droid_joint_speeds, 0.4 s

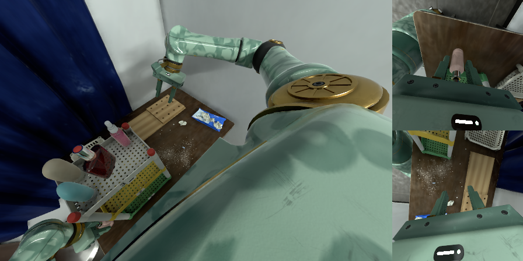R joints 64 62 -62 101 120 -89 -55, 472 -272 318, 11 43 -90, 89 35 28, 47. L joints 31 48 -66 102 76 -78 -20, 340 218 59, -1 -18 -98, 100 -3 -1, 38. Torso joints 430. Base. Head -47 57. Camera 86 -52 704, 37 -40 -84, -74 -68 0

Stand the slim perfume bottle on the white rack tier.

[0.00, 0.00, 0.00, 0.00, 0.00, 0.00, 0.00, 0.57, 0.00, 0.00, 0.00, 0.00, 0.01, 0.00, -0.01, 0.76, 0.000, 0.000, 0.000, 0.000, 0.00, 0.00]
